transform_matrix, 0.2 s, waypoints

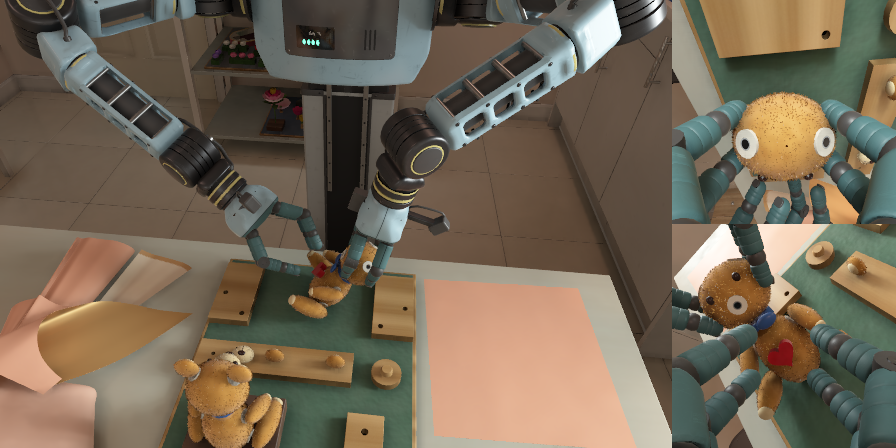R 440 -23 120, 23 77 -60, 71 -55 -44, 35, tips 18 -26 131, 19 26 131, -19 25 131, -19 -26 131. L 445 71 122, 0 -26 -97, 100 -10 3, 47, tips 20 31 130, 19 -32 130, -19 -33 131, -19 32 131. Base. Camera 991 93 676, -75 -8 -66, -11 99 0
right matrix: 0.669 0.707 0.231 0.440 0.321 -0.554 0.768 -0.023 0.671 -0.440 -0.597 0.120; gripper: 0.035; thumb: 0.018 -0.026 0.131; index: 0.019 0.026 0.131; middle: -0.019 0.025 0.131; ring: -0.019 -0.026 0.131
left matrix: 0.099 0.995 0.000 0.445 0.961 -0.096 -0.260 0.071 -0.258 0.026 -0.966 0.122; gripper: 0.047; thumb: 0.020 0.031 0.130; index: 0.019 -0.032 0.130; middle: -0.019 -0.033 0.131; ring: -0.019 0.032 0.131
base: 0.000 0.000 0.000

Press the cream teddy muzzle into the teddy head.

right matrix: 0.805 0.487 0.337 0.452 0.151 -0.719 0.679 -0.040 0.573 -0.496 -0.652 0.127; thumb: 0.018 -0.025 0.131; middle: -0.019 0.026 0.131
left matrix: 0.111 0.994 0.000 0.445 0.961 -0.107 -0.256 0.072 -0.255 0.029 -0.967 0.123; gripper: 0.033; thumb: 0.019 0.006 0.122; index: 0.020 0.005 0.116; middle: -0.018 0.004 0.117; ring: -0.018 -0.005 0.116
